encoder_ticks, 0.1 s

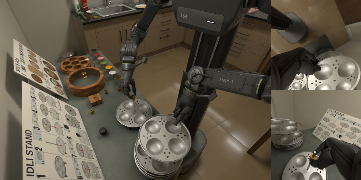R joints 2 32 -31 119 27 -57 39, 417 -86 147, -7 40 -91, 99 17 0, 7, tips 12 25 104, 13 51 105, 5 37 56, -8 35 49, -18 34 45. L joints 62 42 -117 125 13 -76 -74, 391 141 133, 92 -1 -39, 39 -1 92, 0, tips 13 -34 104, 19 -45 105, 4 -43 104, -8 -32 49, -18 -35 43. Torso joints 921. Base. Camera 746 297 632, -50 -55 -67, -72 69 -2
2068,2417,1697,3397,2359,1396,2491,7,12,25,104,13,51,105,5,37,56,-8,35,49,-18,34,45,2750,2523,722,3474,2192,1183,1208,0,13,-34,104,19,-45,105,4,-43,104,-8,-32,49,-18,-35,43,921,0,0,2048

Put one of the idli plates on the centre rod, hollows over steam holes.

2051,2399,1679,3318,2343,1476,2463,0,12,30,103,14,46,104,5,37,56,-8,35,49,-17,34,45,2749,2523,721,3474,2189,1182,1209,0,16,-66,86,16,-29,97,4,-29,96,-8,-33,49,-18,-35,43,921,0,0,2048
